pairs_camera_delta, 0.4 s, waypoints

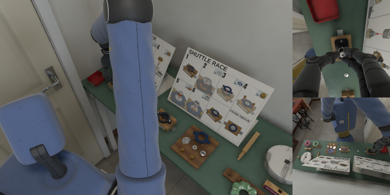R -168 -109 1221, 7 65 76, 82 -47 32, 5, tips 0 -15 176, 15 15 178, -15 11 177. Base. Camera 930, -6 -65 -76

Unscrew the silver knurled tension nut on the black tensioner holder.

position x=+3 y=+1 z=+0 rotation rx=-2.6 ry=-25.6 rz=-29.9 grip=-5 thumb thumb_x=+0 thumb_y=+5 thumb_z=-2 index index_x=+0 index_y=-6 index_z=-1 middle middle_x=+0 middle_y=-4 middle_z=-1 | base forward=+0 left=+0 turn_left=+0.0
